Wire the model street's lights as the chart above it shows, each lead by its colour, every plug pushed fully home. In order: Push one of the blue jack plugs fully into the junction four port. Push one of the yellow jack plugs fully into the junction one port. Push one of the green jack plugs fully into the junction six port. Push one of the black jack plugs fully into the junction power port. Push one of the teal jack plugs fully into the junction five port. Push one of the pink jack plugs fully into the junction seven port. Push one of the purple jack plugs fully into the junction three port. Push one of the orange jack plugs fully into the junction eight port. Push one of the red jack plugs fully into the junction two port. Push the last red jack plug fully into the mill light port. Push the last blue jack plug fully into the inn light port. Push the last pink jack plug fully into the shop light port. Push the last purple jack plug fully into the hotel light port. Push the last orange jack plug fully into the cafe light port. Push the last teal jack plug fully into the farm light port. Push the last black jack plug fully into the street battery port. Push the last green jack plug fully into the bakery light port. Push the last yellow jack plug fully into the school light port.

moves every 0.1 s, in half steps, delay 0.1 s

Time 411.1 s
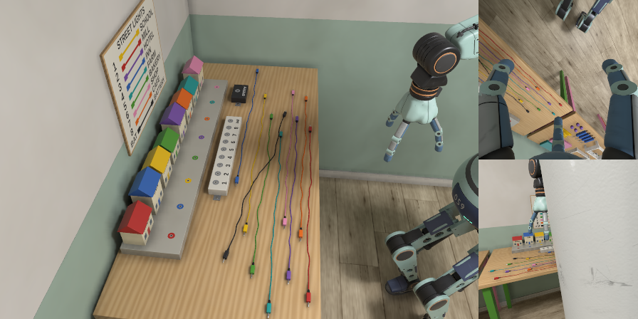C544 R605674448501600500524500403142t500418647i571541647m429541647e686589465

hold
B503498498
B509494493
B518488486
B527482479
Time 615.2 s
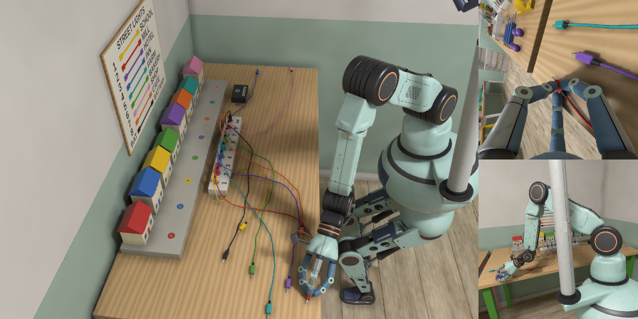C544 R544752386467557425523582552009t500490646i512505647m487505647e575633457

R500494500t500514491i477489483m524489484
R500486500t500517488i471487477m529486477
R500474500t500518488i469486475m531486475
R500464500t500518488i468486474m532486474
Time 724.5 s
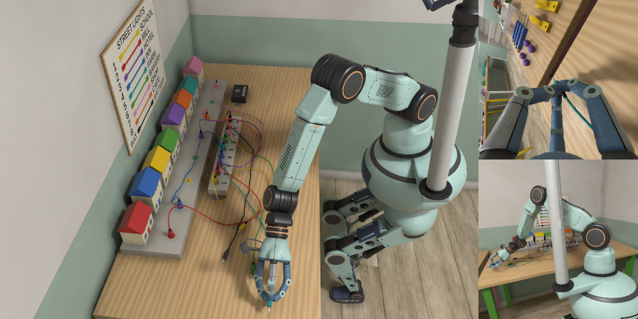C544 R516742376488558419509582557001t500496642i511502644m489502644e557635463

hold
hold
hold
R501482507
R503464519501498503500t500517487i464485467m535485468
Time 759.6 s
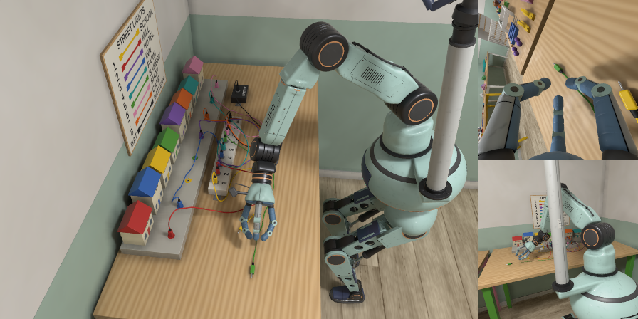C544 R508741423490557419507582557029t500478647i520511646m481512646e551627489

R492516456500498500500i499500500m501499500
R492518447
R492518447
R493518449500498500500
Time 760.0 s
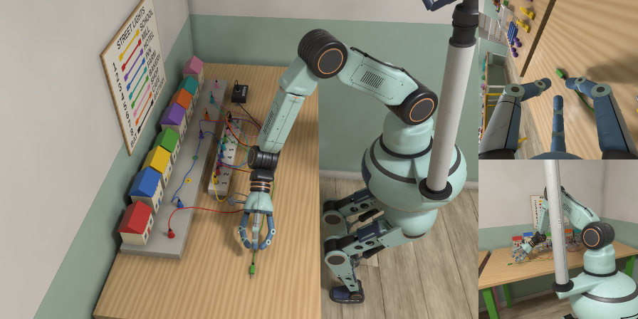C544 R507744415491557419506582557027t500479647i519511646m481511646e550631484

R493518454
R495520470
R498522484
R500520496
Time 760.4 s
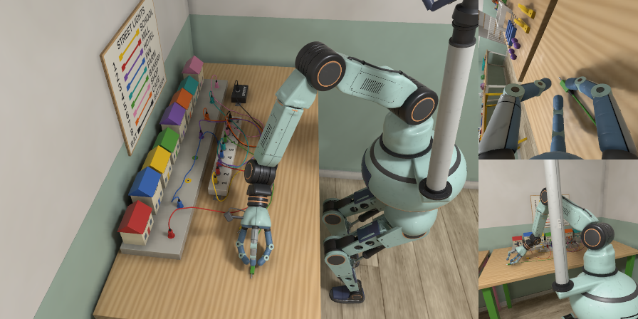C544 R505748406492558419506582557027t500479647i519511646m482511646e548636479

R500516500
hold
hold
R500502500
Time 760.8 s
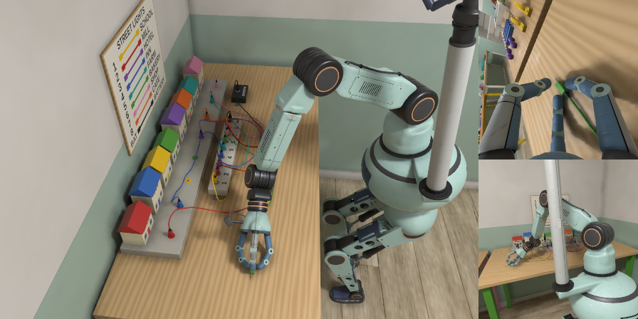C544 R505751405491557419506582557026t500479647i519510646m482510646e547639478

Ri500501501
Rt500506500i496499501m504499501
R499502502
R499504502t500506500i495498500m505499500
Rt500506500i495498500m506498500
R501504503t500506500i495498500m505498500
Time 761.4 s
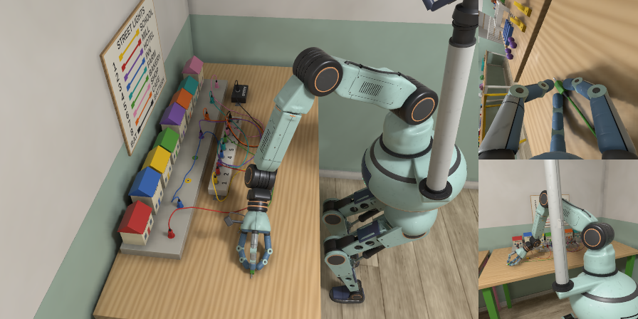C544 R505751405491557419506582557017t500484647i515508647m485507647e547639478

Ri495498500m505498500
Rt500506496i491496495m508497495
Rt500511493i483492489m517492489
Rt500499500i495500499m504500499
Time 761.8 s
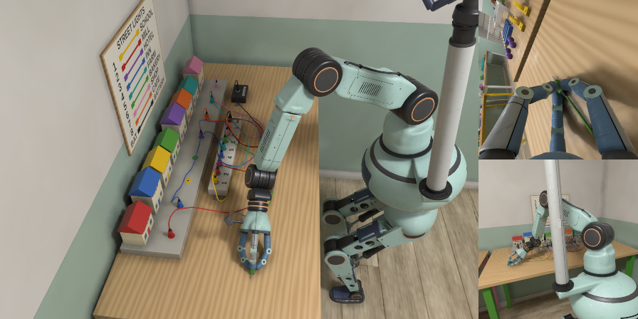C544 R505752406491557419506582557007t500491646i512505647m488505647e547639478

R500494500t500499501i493500498m506500498
R500486500t500506497i485495492m515495492
R500474500t500514492i477489485m523489485
R500466500
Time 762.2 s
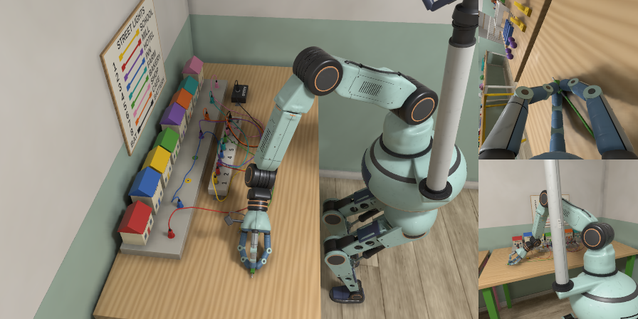C544 R505750406491557419506582557005t500494644i512504647m488504646e547638478

R500460500t500509495i479491487m521491487
R500464500i480492488m520493488
R498476499t500507496i481493489m519493489
R498488499i482494490m518494490
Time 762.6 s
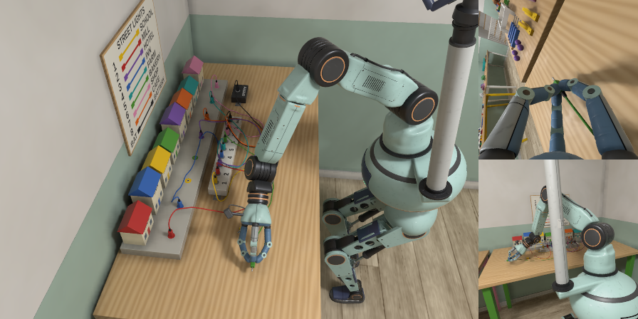C544 R505743406491557419506582557002t500495644i511503646m489503646e550632480

R500496500t500506497
Ri483494490m517495490
R500500500t500505497i483495491m517495491
Ri484495491
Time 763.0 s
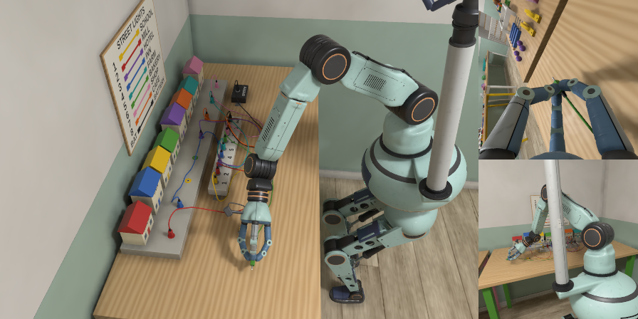C544 R505741406491557419506582557003t500495644i511503646m489503646e551631480

R500498500t500504498i484496492m516496492
R501484507500498500500
R501468518503494503500
R503460545508488512500
R506458574513480521500t500504498i485496492m515496492
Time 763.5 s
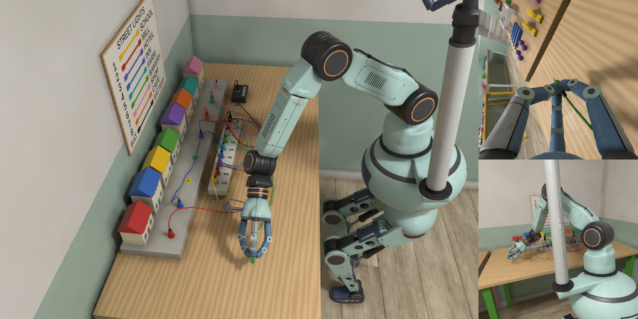C544 R506738407492558419504581558003t500495644i511504647m489503646e553628481

R508464596518472525500t500503498i485497492m515497492
R509472603519466527500i486497493m515497493
R508478601520464530500
R509480594522466531500i484496492m516496492
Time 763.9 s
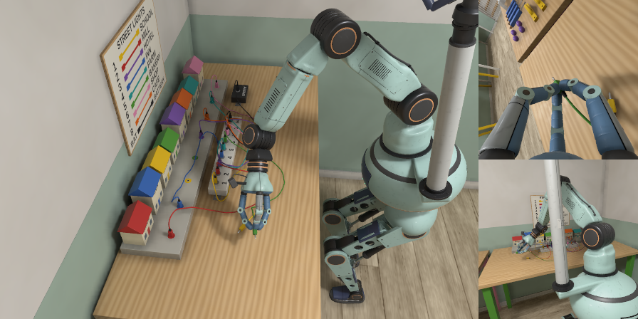C544 R507730427496566425477572565003t500495644i511504647m489504646e558618492

R508480590522466531500t500504498i483496491m517496491
R509480588523466529500
R509482584523466529500
R508482581522466531500
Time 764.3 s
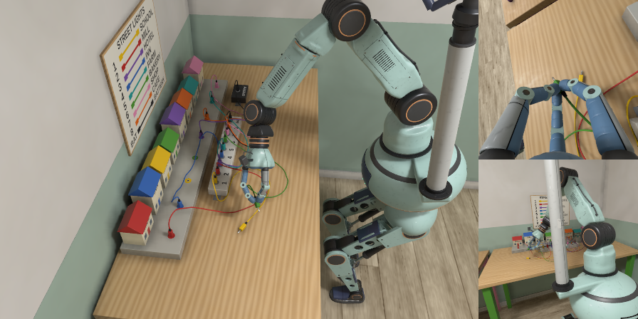C544 R509726448497576435446553565003t500495644i511504647m489504646e565610500

R505482582522466531500
R506482580523466529500
R500482578523464529500
R494482578522466531500
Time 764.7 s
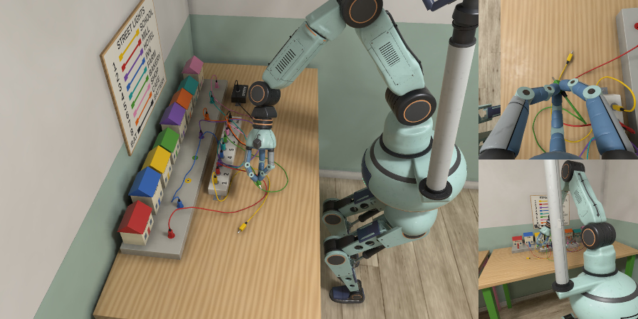C544 R511722466493584447421528554003t500495644i511504647m489504646e573604505

R487480579522466531500i484497491
R480478576522466531500i484497492
R472478573522466531500t500503499
R464478572522466531500t500503498i483496491
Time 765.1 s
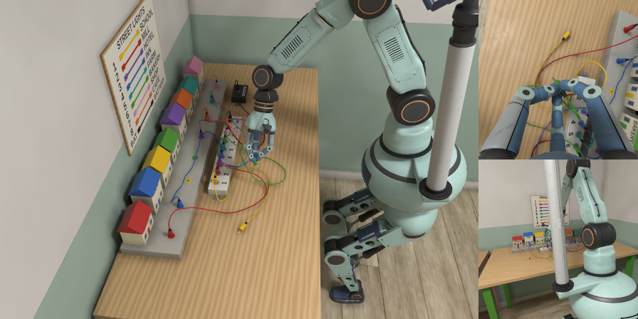C544 R508718483485589458406500534003t500495644i511504646m489504646e580601508

R457480569523468529500
R447480565522468531500t500503498m517497491
R437484558522468531500
R429488553522468531500t500504498i481495490m519496489
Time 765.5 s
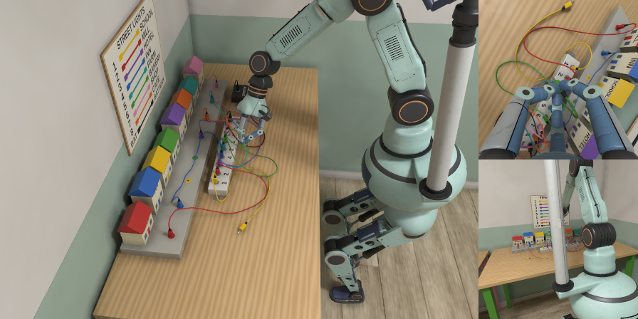C544 R498713499473590467404474507003t500495644i511504646m489504646e581600511

R416492546522468531500t500505498m520495489
R405498537520468530500
R399518530520468530500
R399538525519472527500t500504498i482496490m518496490
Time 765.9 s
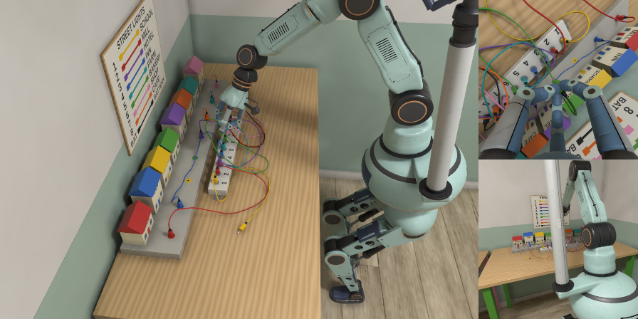C544 R479711509461588472414454477003t500495644i511504647m489504646e573605514

R420562517512482518500t500502499i483496491m517497491
R443578511504492510500i484497492m516497492
R467574506t500501499
R484556502i485497492
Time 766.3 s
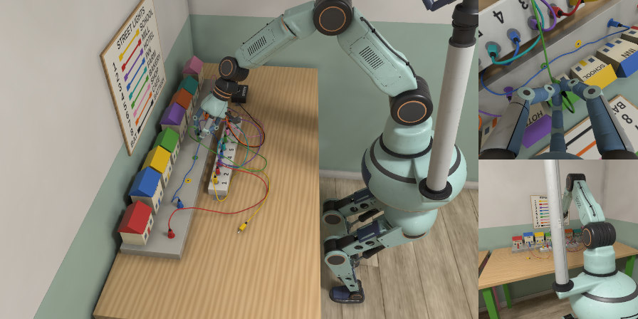C544 R461724513453584474426446460003t500495644i511504647m489504646e559618517

R489536500t500501500
R487520499i484497492
R491512501t500503498i482496490m518496490
R496506500t500502498i483497491m517497491
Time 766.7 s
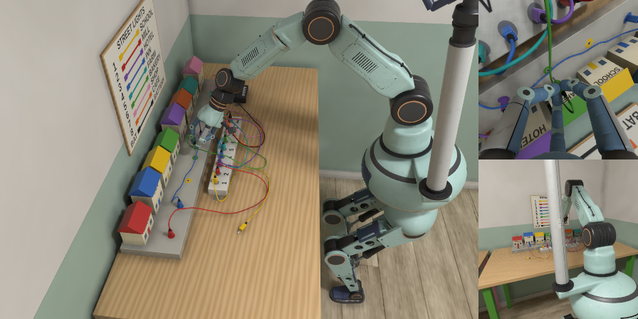C544 R458732514452584474426446460004t500495644i511504647m489504646e553624518

Rt500501499i484497492m516497492
Rt500502499i483497491m517497491
Rt500505498i479495488m521495488
hold
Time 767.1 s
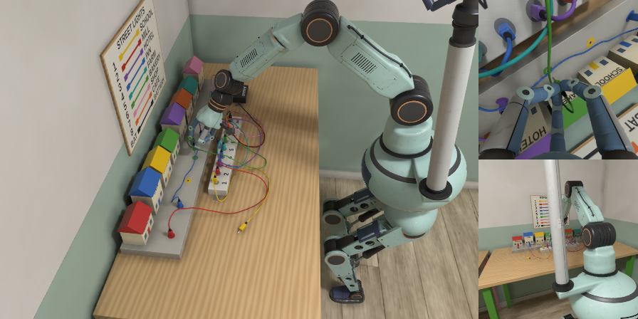C544 R457733514452584474426446460003t500495644i511504646m489504646e553625518

R500500496i480495489
R505502476t500503498m520495489
R509506456t500502499i481496490m519496490
R511512453i482497491m518496490
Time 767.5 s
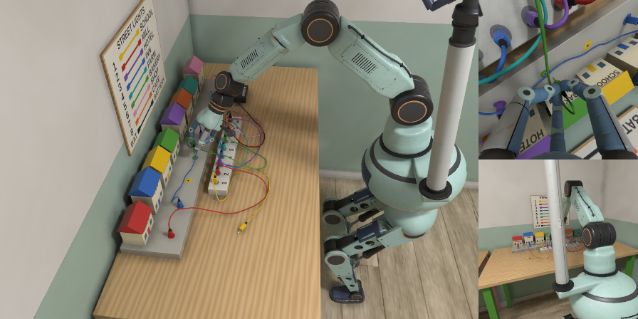C544 R458734510452584474426445461003t500496644i511504646m489504646e553624517

R510516461501502498500t500501499
R506518474i483497491
R502518490500500500500
R499514497t500503499i481496490m519496490
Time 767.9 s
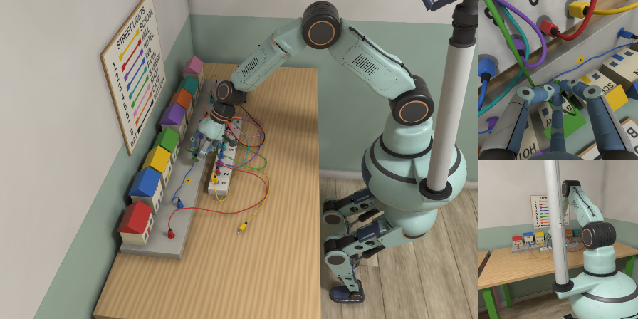C544 R460737503453584474425446461003t500495644i511504646m489504646e553624513

R496508500t500507496i482492489m518492489
R488502502t500508496
R479500504t500507496
R472500506i483493490m517493490
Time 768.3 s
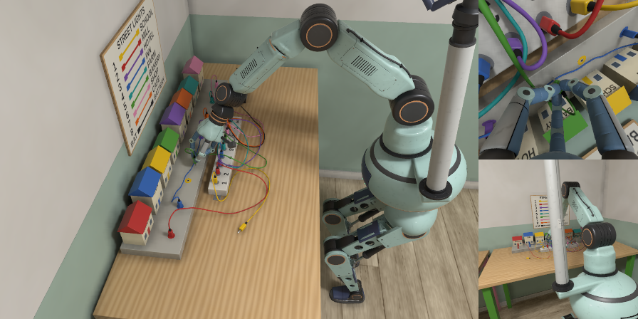C544 R458739503453584474425446461003t500496643i511504646m489503646e551626513

R469500507
R469500507t500506497
R472498506i483493491m517494491
R484494507
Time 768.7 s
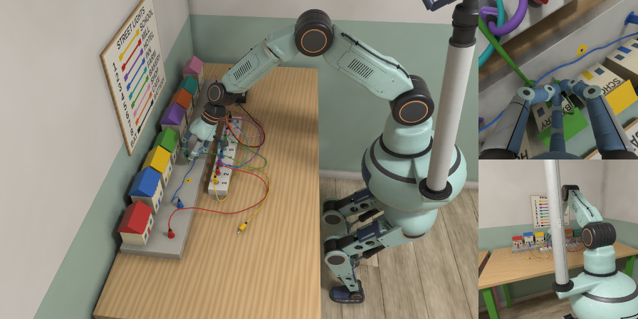C544 R451739505453584474425446461003t500496644i511504646m489503646e548630514

R500488506
R513480516t500505497i484494491m516494491
R524476527t500504498i485494492m515495492
R539476536i486495493m514495493
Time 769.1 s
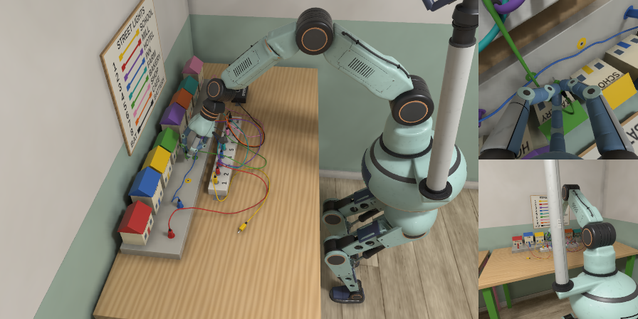C544 R452735508453584474425446461003t500496644i511504647m489503646e549629515

R547480539i487495493
R524492525t500503498m513496493
R499508508i488496494m512496494
R490512503t500502499
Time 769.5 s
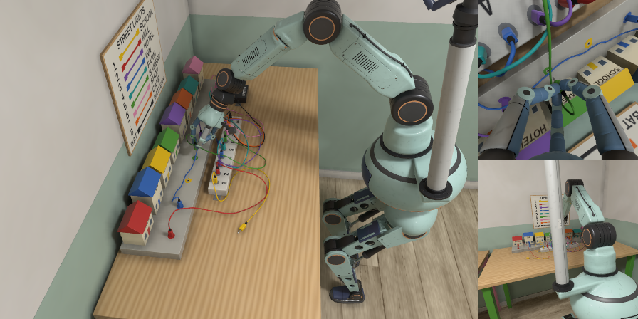C544 R459732514452584474426446461003t500495644i512504647m489504647e554623518

R493506501t500503499
Rm513496494
hold
hold
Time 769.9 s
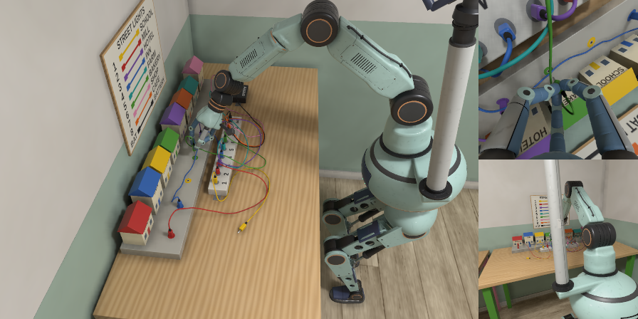C544 R457734514453584474425446461003t500495644i512504647m488503647e553625518

R508504486501500498500t500502499i490497495m511497495
R516510476502498496500t500501499m510498495
R515514480i491498496m509498496
R507518488i492498496
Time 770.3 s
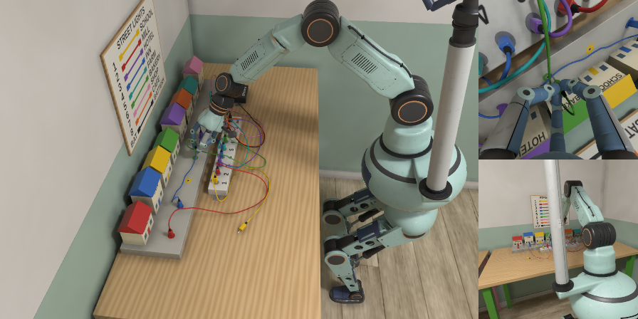C544 R460735511454585474425447460004t500495644i512504647m488504647e553624517

R502518494i490497495m510497495
R499514497t500503499i489496495m511497495
R492508499500504500500i488496494m512496494
R483504499500508500500t500504498
